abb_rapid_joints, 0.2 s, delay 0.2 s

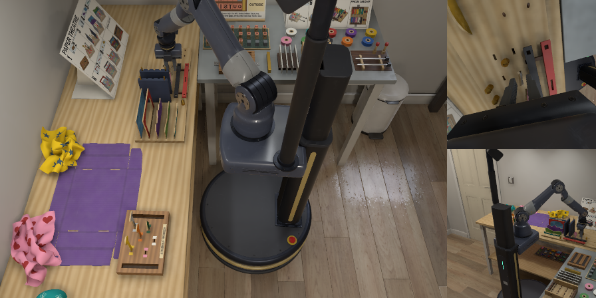R joints 45 61 73 0 46 -139, 431 -370 61, 0 0 -100, -100 -7 0, 22. Torso joints 579. Base. Camera 104 876 1293, 4 -56 -83, -100 -7 0
MoveAbsJ [44.9,60.7,73.2,0.0,46.4,-138.7], vmax, fine, tool0;
g_MoveTo 22.2;
Set_torso [579.5];
Set_base [0.0,0.0,0.0];

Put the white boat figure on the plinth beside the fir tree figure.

MoveAbsJ [44.9,60.8,73.2,0.0,46.4,-138.7], vmax, fine, tool0;
g_MoveTo 0.2;
Set_base [0.1,-0.2,0.0];
